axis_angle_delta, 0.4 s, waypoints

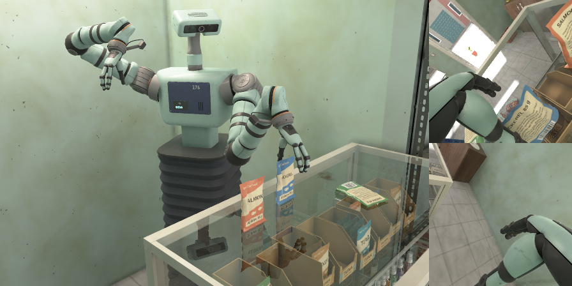R 371 -137 322, 0 0 -100, 100 0 0, 81, tips 13 -10 103, 18 89 104, 3 90 105. L 437 483 116, 0 -1 -100, -61 -79 0, 81, tips 13 9 104, 18 -88 105, 3 -88 105. Camera 1504 662 530, -89 -34 -31, -35 94 -3

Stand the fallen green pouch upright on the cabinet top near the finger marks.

right position: 0.1 0.1 0.0
left position: -0.8 1.6 3.9; rotation: 0.18 0.00 -0.98 9.8; gripper: 5.9; thumb: 0.0 -1.6 0.1; index: 0.0 1.0 0.1; middle: 0.0 1.4 0.1
